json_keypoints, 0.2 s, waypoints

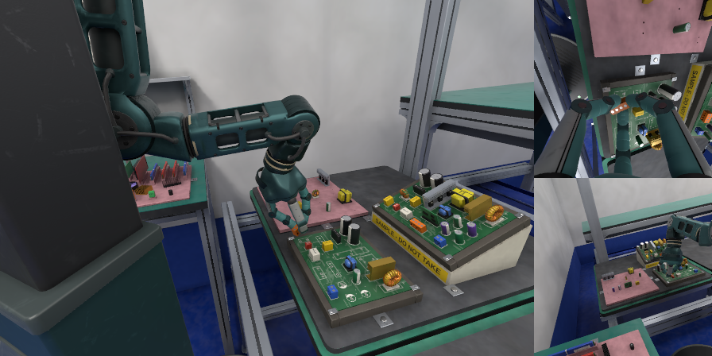R 243 -157 14, 21 -24 -95, 10 -96 27, 11, tips 0 -13 152, 12 7 152, -13 7 151. Base. Camera -208 -304 334, 83 40 -40, 41 -91 -6
{"arm": {"points": [217.4, -127.8, 127.3, 241.5, -142.4, 9.6, 244.6, -171.9, 18.0], "thumb": [0.0, -12.8, 151.9], "index": [11.6, 6.7, 151.8], "middle": [-13.0, 7.5, 151.4]}, "base": [0.0, 0.0, 0.000]}

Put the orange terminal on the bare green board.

{"arm": {"points": [210.5, -148.9, 130.1, 228.3, -163.4, 11.9, 221.9, -182.1, 14.9], "thumb": [0.0, -4.7, 148.1], "index": [1.8, 1.4, 146.3], "middle": [-4.0, 1.5, 146.4]}}
